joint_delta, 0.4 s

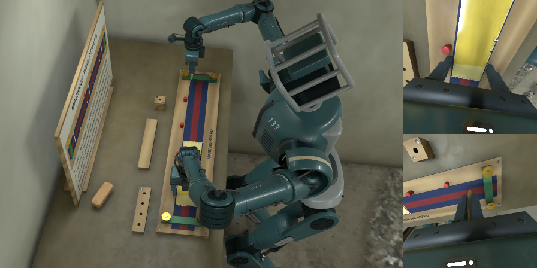R joints 106 82 -99 116 -85 95 -142, 369 -384 926, 0 0 -100, -8 -100 0, 8. L joints 110 33 -123 118 95 -64 -15, 377 124 832, 0 1 -100, -100 7 0, 75. Torso joints 316. Base. Camera 398 1006 2262, -4 -62 -78, -100 0 5

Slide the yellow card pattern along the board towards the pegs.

R500500500500500500500492 L499503501500500502498498 B500500500
